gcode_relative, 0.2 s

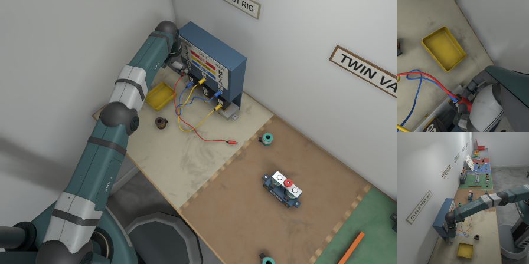R 697 321 1007, 21 -52 -83, 0 85 -53, 0, tips 15 36 105, 19 57 107, 6 45 62. Camera 322 -241 1803, 26 37 -89, 72 -69 -8

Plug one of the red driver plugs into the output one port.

G91 G1 X0.4 Y0.2 Z0.2 A0.9 B0.1 C-3.1 S0.0
M100 (thumb) 1.2 0.2 0.7
